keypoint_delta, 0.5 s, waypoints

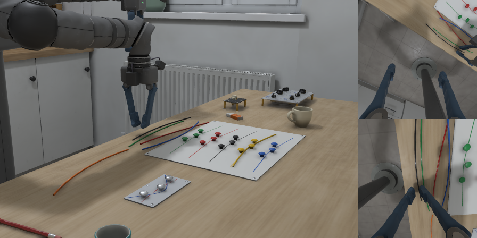R -108 326 1147, 0 100 0, 89 -1 -45, 13. L -140 132 1396, 0 100 0, -19 0 -98, 124. Camera 1165, 0 26 96, 100 -1 0

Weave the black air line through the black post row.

R501530501498499502498500502
